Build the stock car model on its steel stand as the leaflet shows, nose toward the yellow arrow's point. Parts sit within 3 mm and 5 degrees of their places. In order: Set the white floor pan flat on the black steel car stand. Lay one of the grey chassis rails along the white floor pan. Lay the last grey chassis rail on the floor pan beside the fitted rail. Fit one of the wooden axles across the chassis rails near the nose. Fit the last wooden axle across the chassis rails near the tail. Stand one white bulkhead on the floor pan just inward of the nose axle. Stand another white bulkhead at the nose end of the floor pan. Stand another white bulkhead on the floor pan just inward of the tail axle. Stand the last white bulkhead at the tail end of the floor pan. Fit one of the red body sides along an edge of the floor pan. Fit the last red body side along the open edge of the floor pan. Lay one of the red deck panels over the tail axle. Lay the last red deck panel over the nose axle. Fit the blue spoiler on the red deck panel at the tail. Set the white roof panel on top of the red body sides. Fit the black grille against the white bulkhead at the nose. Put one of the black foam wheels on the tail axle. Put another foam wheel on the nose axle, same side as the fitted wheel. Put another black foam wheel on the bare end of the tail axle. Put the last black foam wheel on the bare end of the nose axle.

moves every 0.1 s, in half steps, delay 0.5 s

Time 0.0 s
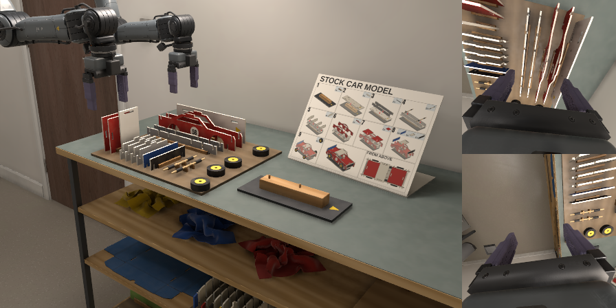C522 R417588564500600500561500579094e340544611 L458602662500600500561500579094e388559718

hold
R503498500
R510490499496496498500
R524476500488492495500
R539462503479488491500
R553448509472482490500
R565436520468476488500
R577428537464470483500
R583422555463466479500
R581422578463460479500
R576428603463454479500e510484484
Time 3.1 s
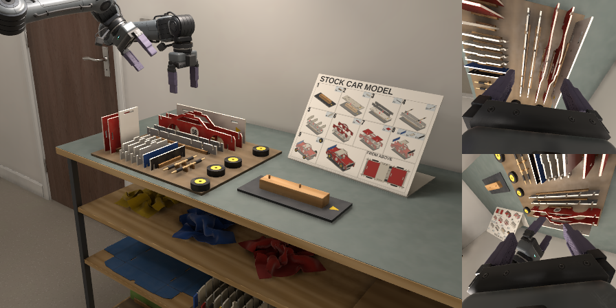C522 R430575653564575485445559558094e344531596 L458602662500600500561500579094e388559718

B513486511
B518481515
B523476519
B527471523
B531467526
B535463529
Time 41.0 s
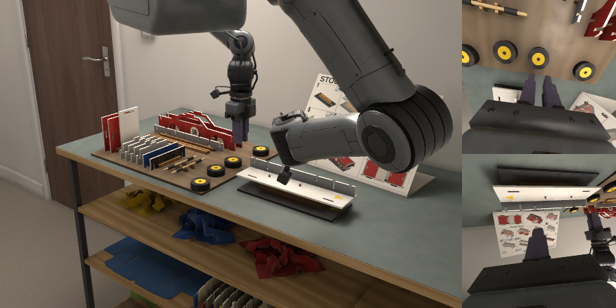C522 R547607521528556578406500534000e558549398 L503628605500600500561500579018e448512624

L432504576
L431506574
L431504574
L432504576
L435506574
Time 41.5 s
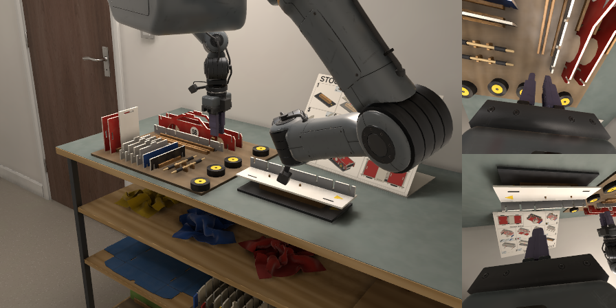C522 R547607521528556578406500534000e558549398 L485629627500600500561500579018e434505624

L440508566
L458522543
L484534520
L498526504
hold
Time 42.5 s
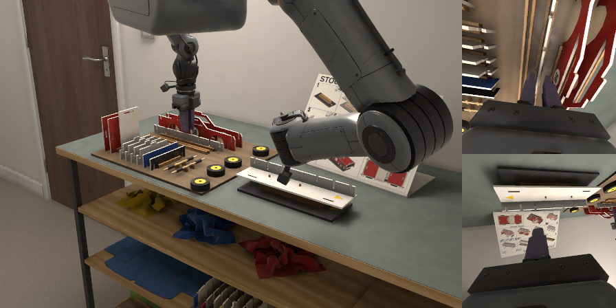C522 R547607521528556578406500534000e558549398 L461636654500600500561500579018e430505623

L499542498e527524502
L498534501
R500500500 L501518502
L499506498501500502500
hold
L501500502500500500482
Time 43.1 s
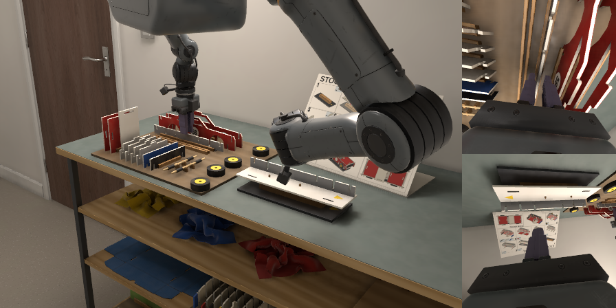C522 R547607521528556578406500534000e558549398 L461641654500600500561500579018e433509623

hold
hold
hold
hold
hold
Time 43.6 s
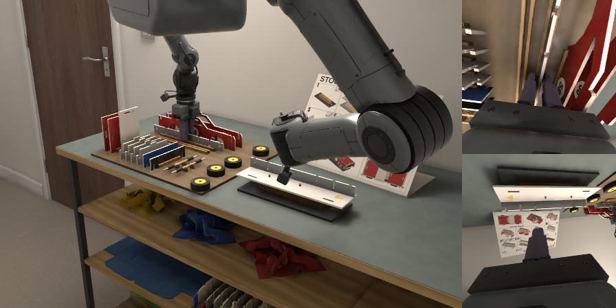C522 R547607521528556578406500534000e558549398 L461645654500600501561500579018e435511623

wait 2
L500474500
L500444500
L501422497
L509416485
L531438459498500501500
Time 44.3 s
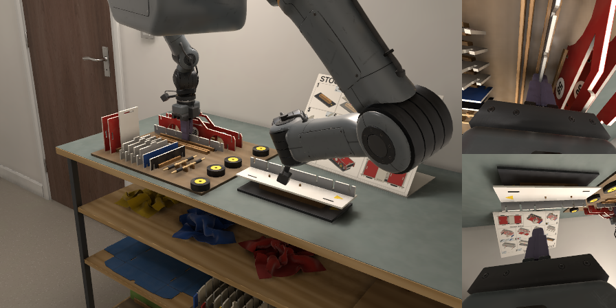C522 R547607521528556578406500534000e558549398 L461645654500600500561500579004e435511623

L550468433497500502500
L562488418495500503500
L563498416
L563502416497500502500
L561502417497500502500
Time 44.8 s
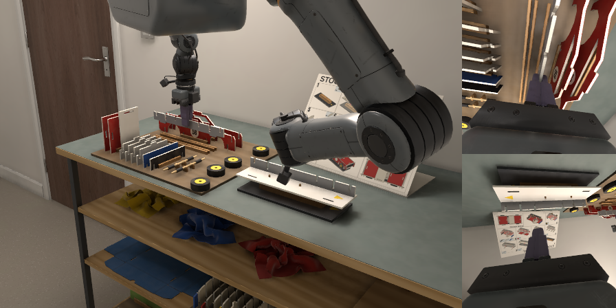C522 R547607521528556578406500534000e558549398 L462627652500600501561499579004e424499622

L562500418497500502500e541516509
L562500418497500502500
L562500418495500503500
L560502415
L561502417497500502500
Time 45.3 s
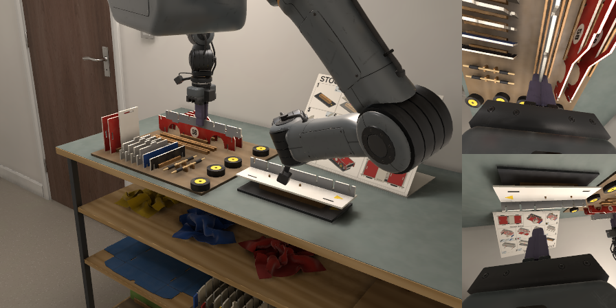C522 R547607521528556578406500534000e558549398 L478625629497600498561503579004e430502624

L561502417497500502500
L561500417497500502500e572528497
L561500417497500502500
L562500418497500502500
L562500418495500503500
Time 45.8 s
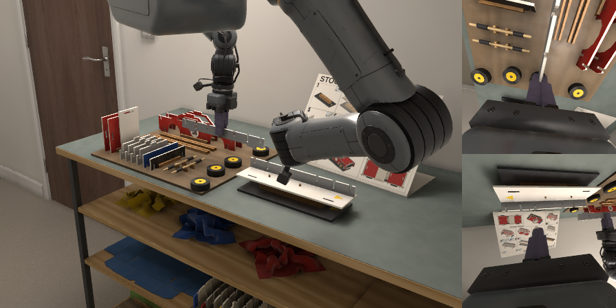C522 R547607521528556578406500534000e558549398 L495625605495600495561507579004e445509625

L562500418
L562500418497500502500
L561500417497500502500e582524465
L561500417497500502500e583520459
L562500418e580522454
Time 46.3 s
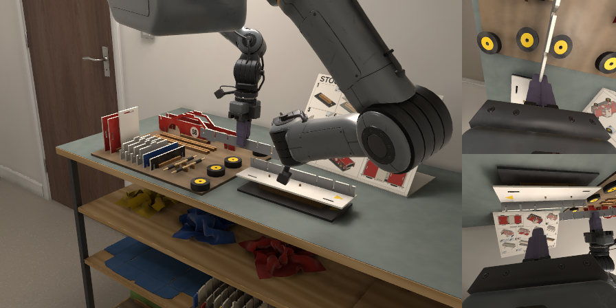C522 R547607521528556578406500534000e558549398 L512625582493599492561511579004e466518621

L559502420497500502500e575522450
L553512426
L544526439498500501500
L525538465
L509540492
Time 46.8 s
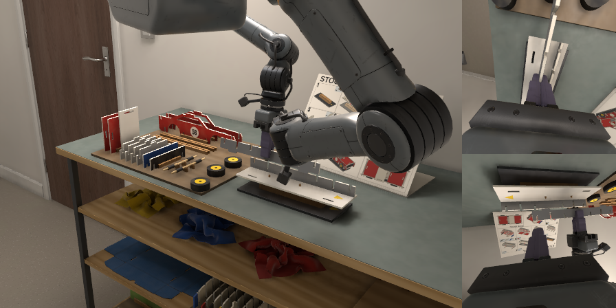C522 R547607521528556578406500534000e558549398 L529625558491599489560515578004e489526610

L499526503
L498510501
hold
hold
hold
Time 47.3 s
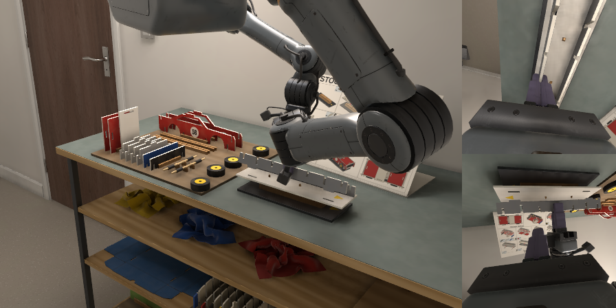C522 R547607520528556578406500534000e558549398 L540631543489599487560517578004e500532598

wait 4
L500506500
L498510501
L497510499
L500508500
L501504502
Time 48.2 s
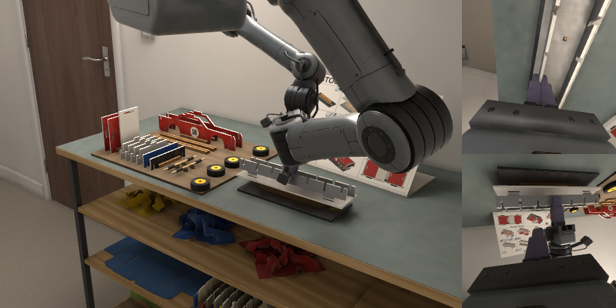C522 R547607521528556578406500534000e558549398 L539634543490599487560517578004e499533598

L502502503
L503502505
hold
L501500502506500494500
L500500500514500489500
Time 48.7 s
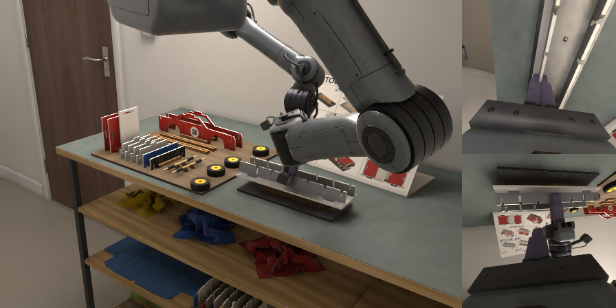C522 R547607521528556578406500534000e558549398 L539636543489599487560517578004e499534597

L499502498519500485500
L498502497518500487500
L498504497509500492500
hold
L500502500
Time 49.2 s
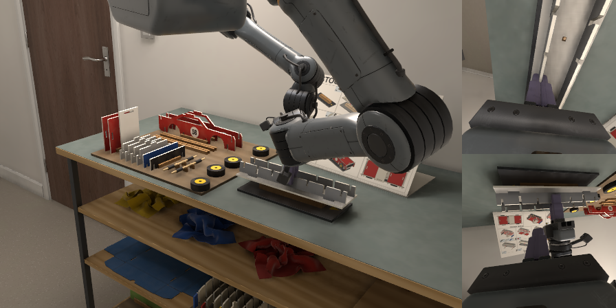C522 R547607521528556578406500534000e558549398 L539636544494599492561510579004e499534598

hold
hold
hold
L500500500500500500514
hold
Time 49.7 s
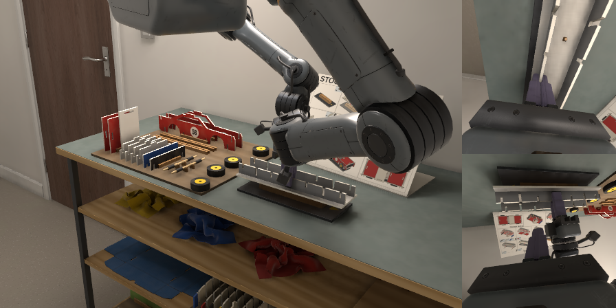C522 R547607521528556578406500534000e558549398 L539637543500600500561500579004e499535597

hold
hold
hold
hold
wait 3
L500472500
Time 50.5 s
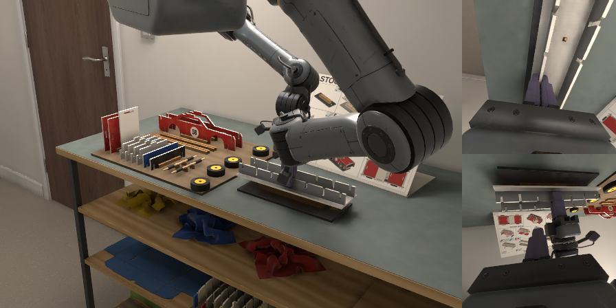C522 R547607521528556578406500534000e558549398 L539637543500600500561500579018e499535597

L498444501500502500500e505472518
L486442511497510499500
L468456520493520500500
L453478530490528499500
L446496534487532499500
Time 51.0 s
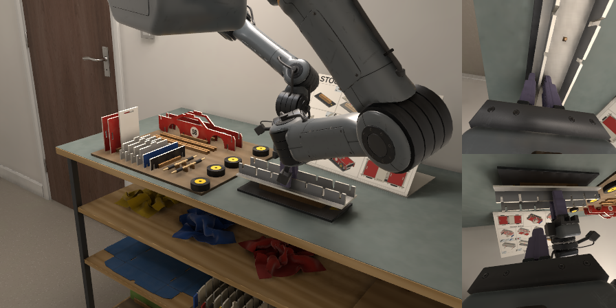C522 R547607521528556578406500534000e558549398 L539636543500600500561500579018e499534597

L443504536487534499500
L443504536487534499500
L444504535486534500500
L443504536485536498500
L443502536486536497500e438472530
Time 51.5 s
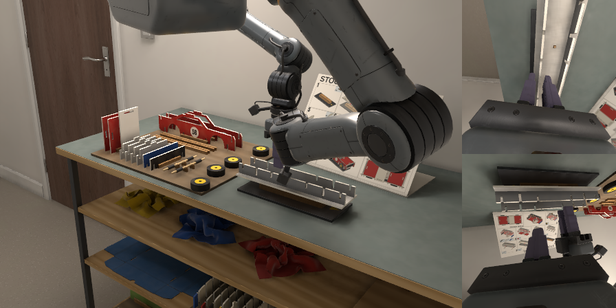C522 R547607521528556578406500534000e558549398 L531625549501600494574504567018e489527609

L443502536487534499500e444472524
L443502536487534499500e445476518
L441504537487534499500e449476516
L441504537487534499500
L444502538486536497500
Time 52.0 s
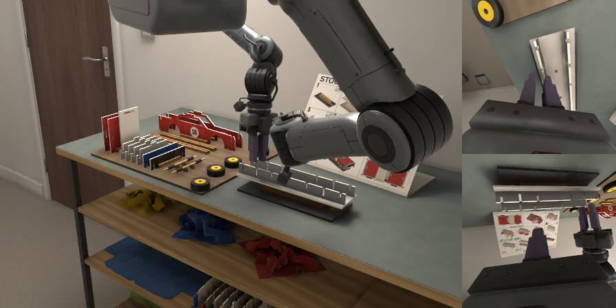C522 R547607521528556578406500534000e558549398 L515626559498598481592509538018e471520620

L444502538486536497500
L441502537487534499500
L441502537487534499500
L441502537487534499500
L441502537487536499500
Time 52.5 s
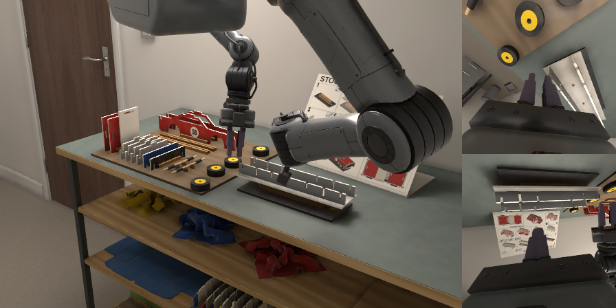C522 R547607521528556578406500534000e558549398 L499627570491595471599511505018e456514624

L441502537487536499500
L441502537487534499500
L441506537487534499500e491492501
L449518535489530498500e503498501
L459532528492524498500
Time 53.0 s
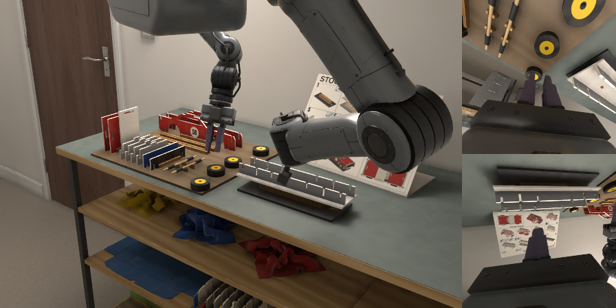C522 R547607521528556578406500534000e558549398 L483627580482591463595507470018e448510625

L476544515496514500500
L493546504
L500530500500502500500
hold
L500500500
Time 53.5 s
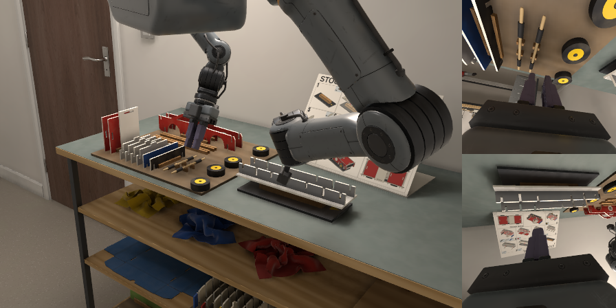C522 R547607521528556578406500534000e558549398 L468630591471587460581500442018e446509625

hold
hold
hold
L500514500
L502528499
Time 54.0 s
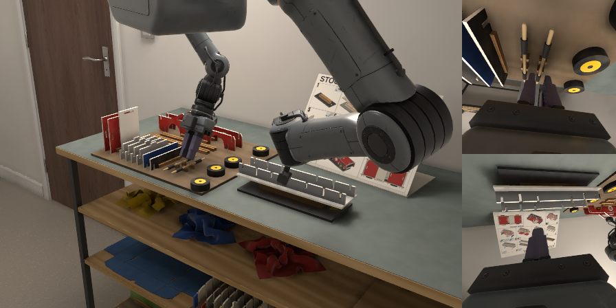C522 R547607521528556578406500534000e558549398 L466638592469586460579500438018e450513624

L502530496
L502524499502498499500
L500514500
hold
hold
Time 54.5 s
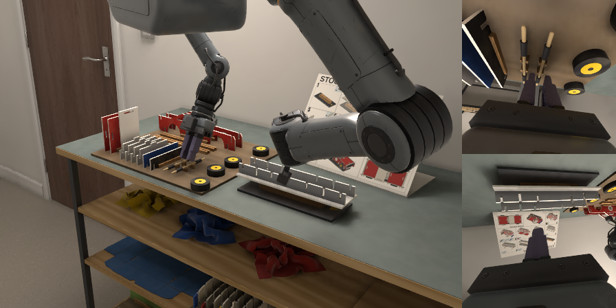C522 R547607521528556578406500534000e558549398 L466641592469586460579500438018e452515623

L500500500500500500482
hold
hold
hold
hold
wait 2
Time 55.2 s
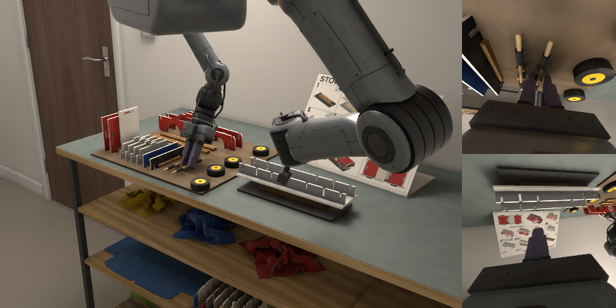C522 R547607521528556578406500534000e558549398 L466644592470587461579500439018e453517623

hold
L500472500
L502442499
L513422494
L529420482500500500500
L556448465
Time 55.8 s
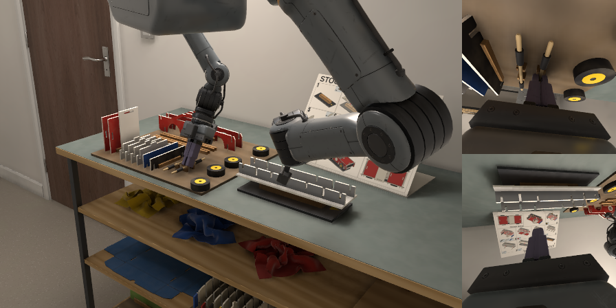C522 R547607521528556578406500534000e558549398 L466644592470587461579500439005e453517623

L579480450502500499500e553504502
L593494441
L593498446503500498500
L591500445503500498500
L591500445502500496500
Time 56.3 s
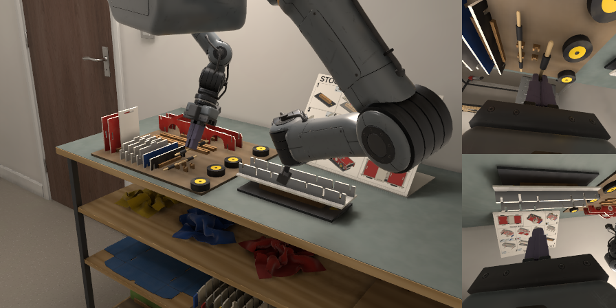C522 R547607521528556578406500534000e558549398 L473627588470587461579500439005e448509625

L592500444502500496500
L591500445503500498500
L591500445503500498500e586514467
L591498445503500498500
L591498445503500498500
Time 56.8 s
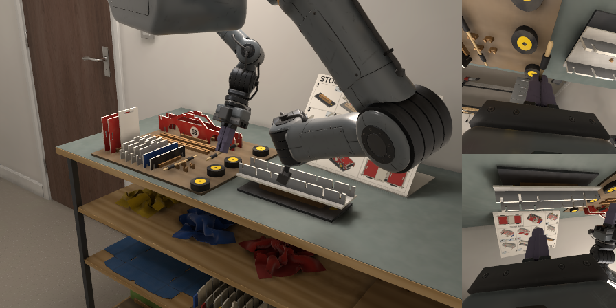C522 R547607521528556578406500534000e558549398 L498626571472589464579500439005e469515622

L592498444502500496500
L592498447502500496500
L592498447503500498500
L591500445503500498500
L591500445503500498500
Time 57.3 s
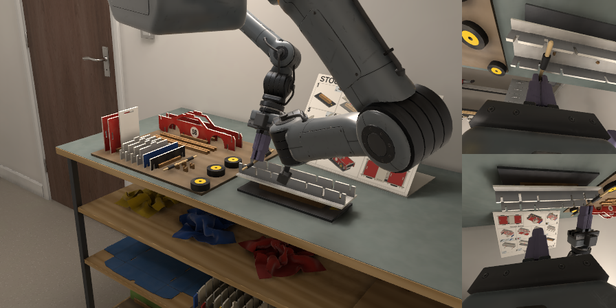C522 R547607521528556578406500534000e558549398 L523626555474590466579500439005e492519612

L589500446503500498500
L584500449503500498500
L562510463502500496500
L537520479
L514516491
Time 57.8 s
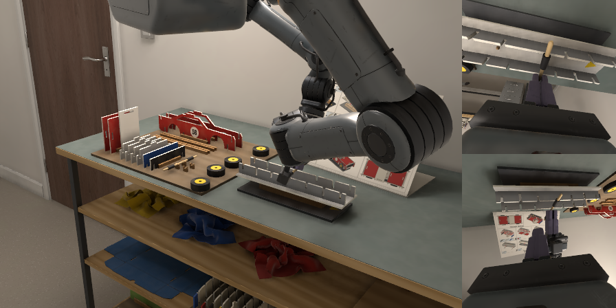C522 R547607521528556578406500534000e558549398 L549626540476592469579500439005e512522593

L505504497
L501500502
hold
hold
hold
